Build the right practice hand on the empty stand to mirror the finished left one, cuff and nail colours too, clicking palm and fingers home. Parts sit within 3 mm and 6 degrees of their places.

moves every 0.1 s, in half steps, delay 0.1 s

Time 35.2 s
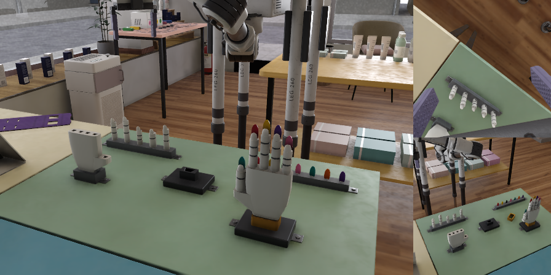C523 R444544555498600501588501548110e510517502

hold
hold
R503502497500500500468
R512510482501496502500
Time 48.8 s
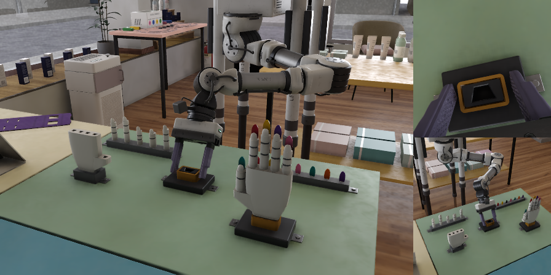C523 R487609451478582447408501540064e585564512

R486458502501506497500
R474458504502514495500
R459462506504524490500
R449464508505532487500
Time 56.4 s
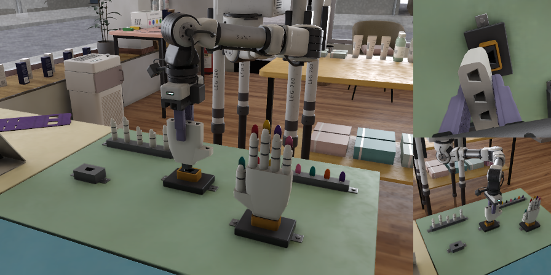C523 R486584449500600500541500591024e560540499

hold
R504504509
R505508517
R506514519
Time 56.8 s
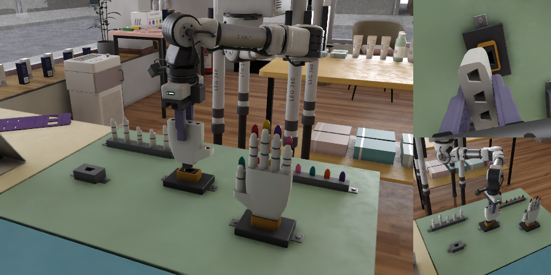C523 R487584451500600500541500591024e561540499

R504516516
R504520509
R502520504
R500522500
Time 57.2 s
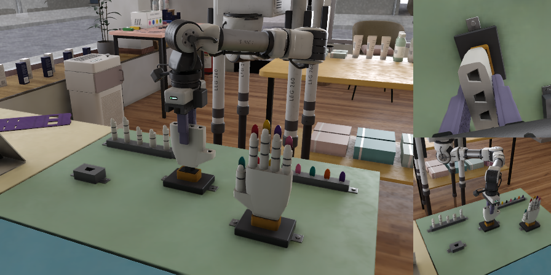C523 R488588453500600500541500591024e564542500

R500522500
hold
hold
R500510500
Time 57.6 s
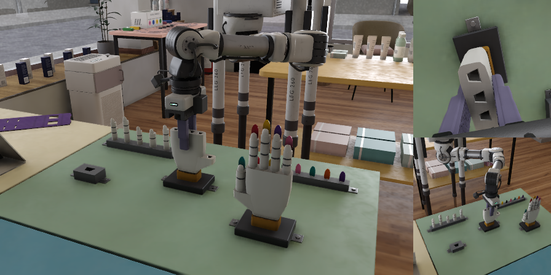C523 R488591453500600499541501591024e564544500

R500516500
R500524500
R500532500
R500536500
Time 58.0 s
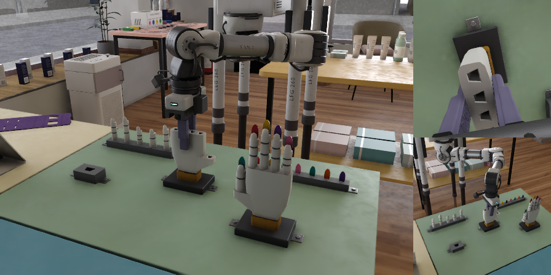C523 R488591453500600499541501591024e564544500

R500538500
hold
hold
R500524500
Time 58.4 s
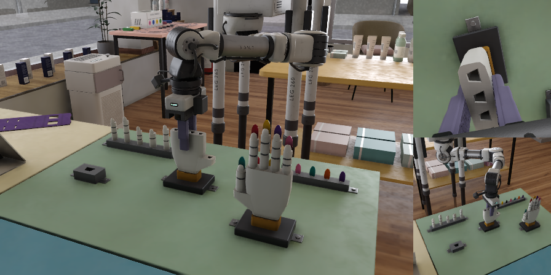C523 R488591453500600499541501591024e564544499

R500512500
R500502500
R500494500
R500492500
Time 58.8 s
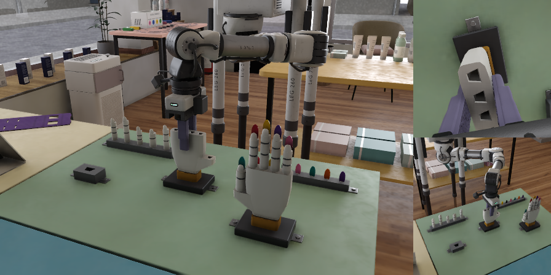C523 R488591453500600499541501591024e565544500

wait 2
R500496500502500499524
R500500500
hold
R498496501
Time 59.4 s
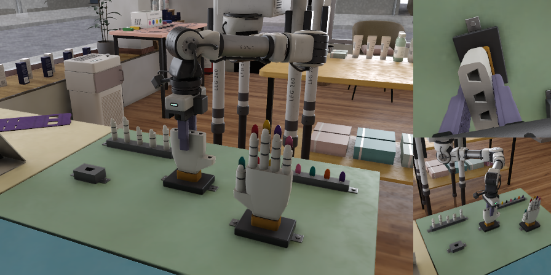C523 R488591453500600499541501591024e565544500

R496476502
R492452501
R479432506
R463430515e469450498
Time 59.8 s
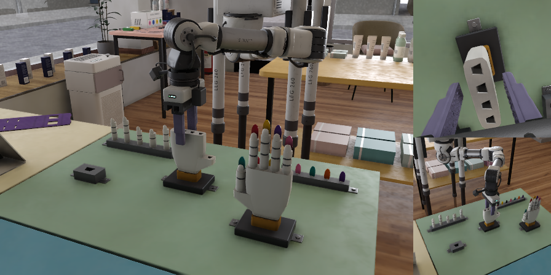C523 R487585453500600500541500591048e563541500

R445450535e465446499
R432476556e464462497
R430508576e472488494
R432528588
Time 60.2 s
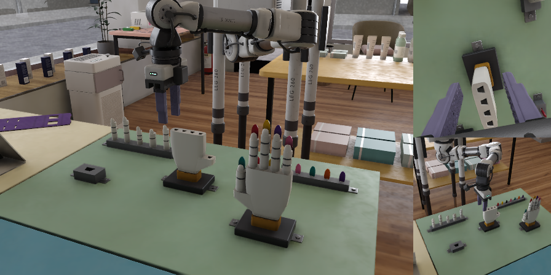C523 R475576462500600500541500591048e557532499

R444544596
R454550599
R463554599
R469554599
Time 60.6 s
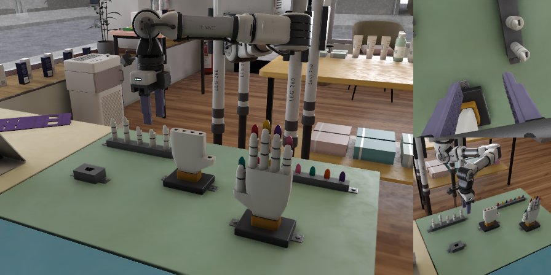C523 R465585481500600500541500591048e553533498

R479552586
R487550568
R494552539
R498554516
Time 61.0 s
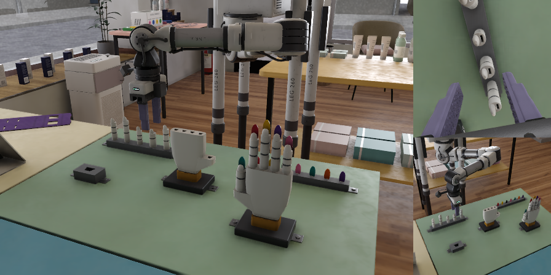C523 R461595497500600500541500591048e551536496

R499552503
R500544500
R500526500
R500510500
